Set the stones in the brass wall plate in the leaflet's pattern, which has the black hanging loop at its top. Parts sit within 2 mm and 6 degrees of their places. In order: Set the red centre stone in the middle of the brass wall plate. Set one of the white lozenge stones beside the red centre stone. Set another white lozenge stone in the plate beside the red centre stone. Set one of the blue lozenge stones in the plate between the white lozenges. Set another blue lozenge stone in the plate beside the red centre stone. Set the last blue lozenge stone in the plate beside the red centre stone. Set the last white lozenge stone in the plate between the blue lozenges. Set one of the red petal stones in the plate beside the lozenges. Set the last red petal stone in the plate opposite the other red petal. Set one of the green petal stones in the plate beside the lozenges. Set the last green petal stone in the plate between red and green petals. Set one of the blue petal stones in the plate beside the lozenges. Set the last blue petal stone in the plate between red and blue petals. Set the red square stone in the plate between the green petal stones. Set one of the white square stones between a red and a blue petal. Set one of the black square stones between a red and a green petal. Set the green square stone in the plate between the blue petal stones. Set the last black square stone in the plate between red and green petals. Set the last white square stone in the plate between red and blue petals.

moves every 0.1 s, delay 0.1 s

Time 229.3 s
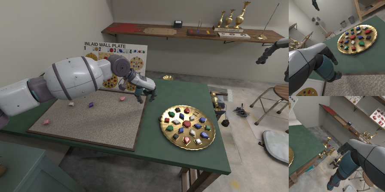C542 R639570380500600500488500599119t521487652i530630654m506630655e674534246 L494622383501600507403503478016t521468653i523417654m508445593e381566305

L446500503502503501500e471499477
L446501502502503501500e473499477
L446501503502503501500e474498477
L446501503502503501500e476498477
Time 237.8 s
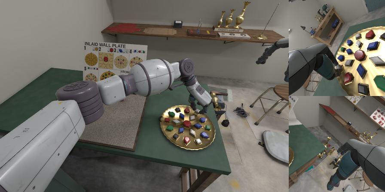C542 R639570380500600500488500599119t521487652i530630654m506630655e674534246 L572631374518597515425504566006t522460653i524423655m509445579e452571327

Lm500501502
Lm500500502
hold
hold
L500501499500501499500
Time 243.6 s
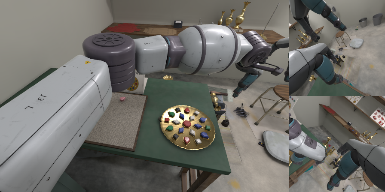C542 R639570380500600500488500599119t521487652i530630654m506630655e674534246 L613597374500600500420500440037t521482654i521402655m509446593e481537328

hold
hold
hold
hold
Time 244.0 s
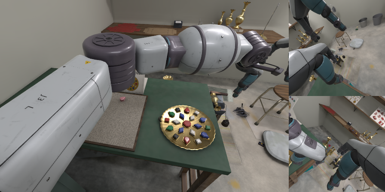C542 R639570380500600500488500599119t521487652i530630654m506630655e674534246 L613597374500600500420500440037t521482654i521402655m509446593e481537328

done
